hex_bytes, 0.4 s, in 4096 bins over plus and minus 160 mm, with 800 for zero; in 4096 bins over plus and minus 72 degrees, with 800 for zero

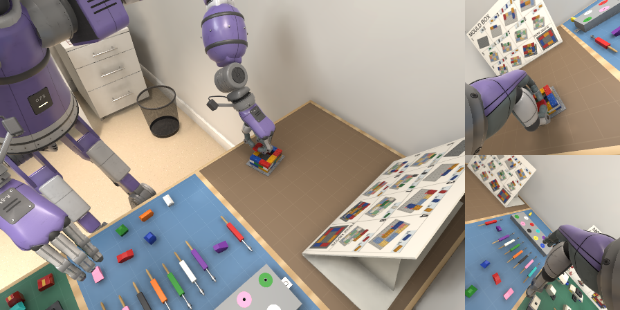R -284 430 200, 0 100 0, 85 0 -52, 96, tips 15 -12 123, 21 106 124, 4 106 125, -13 107 122. L 52 610 563, 0 100 0, -78 0 63, 4, tips 18 -32 107, 18 -58 109, 7 -44 66, -10 -41 58. Base. Camera 655, -3 75 67, 100 4 0

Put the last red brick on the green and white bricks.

8008008008008008000008008008008008008008008008008008008006DB8038697FC7F97DCFFF8008008008008008008007F37E18007F47EC800800800
